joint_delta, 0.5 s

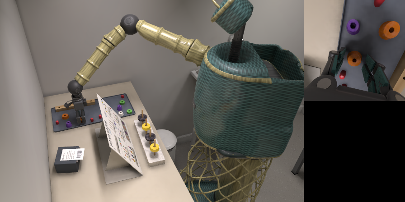R joints 109 26 35 83 -61 -50 22, 853 -228 914, 0 0 -100, 26 -97 0, 58. Torso joints 766. Base. Camera 453 1080 2058, -3 -79 -61, -100 3 1

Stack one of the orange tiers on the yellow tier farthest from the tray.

R490501504497491504505500 B500500500
